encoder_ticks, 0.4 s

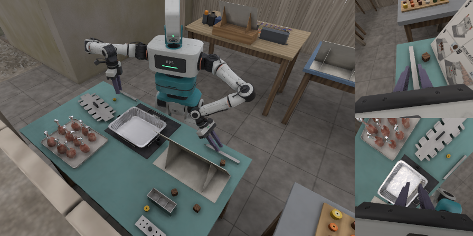R joints 112 64 -86 123 -69 104 139, 345 -267 293, 1 0 -100, -98 -21 -1, 30. L joints 86 52 -121 121 -134 100 -32, 397 398 56, 22 66 -72, 94 -33 -2, 29. Torso joints 387. Base. Camera 1227 423 1091, -67 -24 -70, -32 95 -1
3326,2781,1065,3446,1265,3233,3632,30,3031,2641,666,3419,520,3188,1688,29,387,0,0,2048

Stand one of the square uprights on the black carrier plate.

3332,2788,1074,3445,1281,3247,3623,30,3018,2642,659,3411,501,3187,1710,29,387,0,0,2048
